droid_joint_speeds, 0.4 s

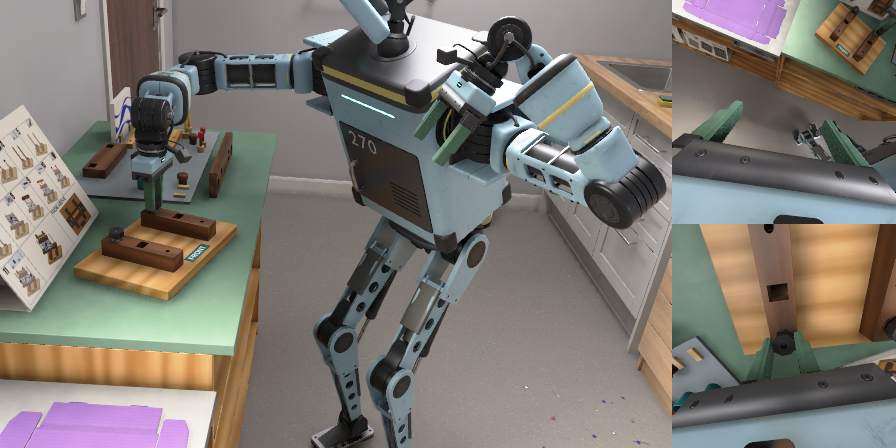R joints 107 47 -87 94 -96 87 -82, 536 -272 84, 0 0 -100, 78 63 0, 29. L joints 104 82 -22 135 119 -103 30, 309 321 385, 43 -26 -86, -51 -86 0, 110. Torso joints 427. Base. Camera 1147 1027 765, -60 -66 -45, -77 64 8

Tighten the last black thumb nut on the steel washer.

[-0.03, 0.00, 0.04, 0.00, -0.02, 0.02, 1.94, 0.81, 0.00, 0.00, 0.00, 0.00, 0.00, 0.00, 0.00, 0.00, 0.000, 0.000, 0.000, 0.000]
